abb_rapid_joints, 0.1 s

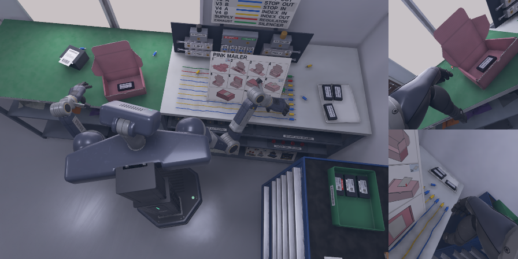R joints 84 45 -25 98 -9 -101 33, 230 -687 966, -2 -18 -98, -12 -98 18, 59, tips 15 10 124, 21 84 126, 4 84 126, -13 84 122, -27 86 110. L joints 49 34 -15 122 44 -104 -13, 447 311 990, 26 -6 -96, -94 20 -27, 96, tips 14 12 123, 21 -106 124, 4 -106 125, -12 -107 122, -28 -103 103. Torso joints 521. Base. Camera -303 -178 2140, 38 -5 -92, -14 -99 -1
T_ROB_R: MoveAbsJ [84.2,44.8,-25.3,98.4,-9.2,-100.6,33.0], vmax, fine, tool0;
T_ROB_R: g_MoveTo 58.6;
T_ROB_R: Set_thumb [15.4,10.2,124.4];
T_ROB_R: Set_index [20.7,83.8,125.6];
T_ROB_R: Set_middle [3.7,83.9,125.7];
T_ROB_R: Set_ring [-12.5,83.9,121.7];
T_ROB_R: Set_little [-27.2,85.6,109.5];
T_ROB_L: MoveAbsJ [48.6,34.1,-14.9,121.8,44.1,-104.2,-13.3], vmax, fine, tool0;
T_ROB_L: g_MoveTo 96.0;
T_ROB_L: Set_thumb [14.5,11.9,123.1];
T_ROB_L: Set_index [21.3,-106.1,124.0];
T_ROB_L: Set_middle [3.6,-106.0,125.1];
T_ROB_L: Set_ring [-12.4,-106.8,121.6];
T_ROB_L: Set_little [-27.7,-103.1,102.9];
Set_torso [521.3];
Set_base [0.0,0.0,0.0];

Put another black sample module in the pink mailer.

T_ROB_R: MoveAbsJ [84.2,44.8,-25.3,98.3,-9.2,-100.5,33.0], vmax, fine, tool0;
T_ROB_R: Set_thumb [15.5,10.3,124.4];
T_ROB_R: Set_index [20.7,83.7,125.6];
T_ROB_R: Set_middle [3.7,83.7,125.7];
T_ROB_R: Set_ring [-12.5,84.0,121.7];
T_ROB_R: Set_little [-27.2,85.3,109.6];
T_ROB_L: MoveAbsJ [48.6,34.1,-15.0,121.8,44.0,-104.2,-13.2], vmax, fine, tool0;
T_ROB_L: Set_thumb [14.7,11.5,123.0];
T_ROB_L: Set_index [21.1,-106.0,124.3];
T_ROB_L: Set_middle [3.7,-105.5,125.5];
T_ROB_L: Set_ring [-12.6,-106.9,121.6];
T_ROB_L: Set_little [-27.9,-104.2,101.9];
Set_base [-10.1,-56.5,0.4];
